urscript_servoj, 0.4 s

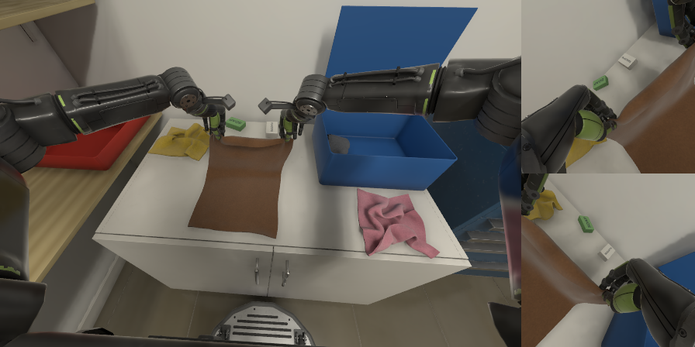R joints 110 20 -119 84 77 -49 63, 604 -55 174, -1 -1 -100, 98 19 -1, 0, tips 15 46 122, 26 55 125, 4 57 126, -12 51 122, -28 52 110. L joints 97 39 -98 88 70 -58 44, 607 163 180, -1 1 -100, -98 21 1, 0, tips 16 -39 124, 22 -53 126, 2 -53 126, -13 -47 121, -28 -49 109. Torso joints 388. Base. Head 3 49. Camera 102 5 574, 66 3 -75, 5 -100 0
servoj([1.9145, 0.3453, -2.0783, 1.4691, 1.3510, -0.8533, 1.0919]) # right
rq_move(255) # right
set_thumb([0.015, 0.046, 0.122]) # right
set_index([0.026, 0.055, 0.125]) # right
set_middle([0.004, 0.057, 0.126]) # right
set_ring([-0.012, 0.051, 0.122]) # right
set_little([-0.028, 0.052, 0.110]) # right
servoj([1.6921, 0.6796, -1.7143, 1.5384, 1.2297, -1.0169, 0.7701]) # left
rq_move(255) # left
set_thumb([0.016, -0.039, 0.124]) # left
set_index([0.022, -0.053, 0.126]) # left
set_middle([0.002, -0.053, 0.126]) # left
set_ring([-0.013, -0.047, 0.121]) # left
set_little([-0.028, -0.049, 0.109]) # left
set_torso([0.388])
set_base([0.000, 0.000, 0.0000])
set_head([0.0493, 0.8502])

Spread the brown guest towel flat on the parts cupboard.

servoj([1.7849, 0.2738, -2.1110, 1.2636, 1.2818, -0.7185, 1.0565]) # right
set_thumb([0.019, 0.072, 0.107]) # right
set_index([0.020, 0.039, 0.117]) # right
set_middle([0.005, 0.047, 0.120]) # right
servoj([1.5953, 0.5882, -1.7429, 1.3341, 1.1687, -0.8502, 0.7344]) # left
set_thumb([0.019, -0.073, 0.107]) # left
set_index([0.019, -0.030, 0.116]) # left
set_middle([0.004, -0.042, 0.120]) # left
set_little([-0.027, -0.050, 0.109]) # left
set_base([0.000, 0.000, -0.0001])
set_head([0.0479, 0.8497])
